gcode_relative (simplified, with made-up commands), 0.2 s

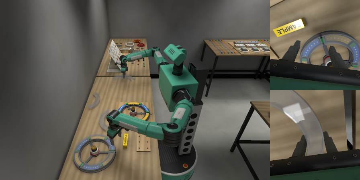R 415 -576 71, 0 0 -100, -28 -96 0, 41. L 578 336 128, 0 0 -100, 66 75 0, 73. Base. Camera 577 1145 1104, -13 -80 -58, -99 17 -1

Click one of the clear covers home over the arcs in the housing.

T1 G91 G1 X-5.2 Y40.4 Z11.2 A0.0 B-0.1 C-1.6 S31.6
